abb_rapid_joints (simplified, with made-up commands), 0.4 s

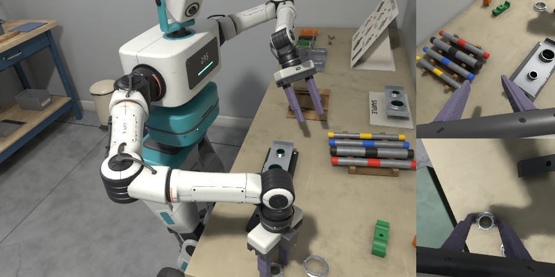R joints 82 60 -86 82 -94 87 -138, 506 -407 864, 0 0 -100, 34 94 0, 58. L joints 104 52 -100 130 -111 59 50, 462 98 977, 48 -35 -80, -58 -81 0, 70. Torso joints 340. Base. Camera 637 -857 1584, -42 70 -58, 89 45 -10
T_ROB_R: MoveAbsJ [81.7,60.0,-85.6,82.1,-93.9,86.7,-137.9], v10, fine, tool0;
T_ROB_R: g_MoveTo 58.2;
T_ROB_L: MoveAbsJ [103.7,52.3,-100.5,130.4,-110.7,59.0,50.4], v10, fine, tool0;
T_ROB_L: g_MoveTo 69.7;
Set_torso [340.3];
Set_base [0.0,0.0,0.0];

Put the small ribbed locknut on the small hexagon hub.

T_ROB_R: g_MoveTo 35.2;
Set_base [-0.2,0.0,0.0];
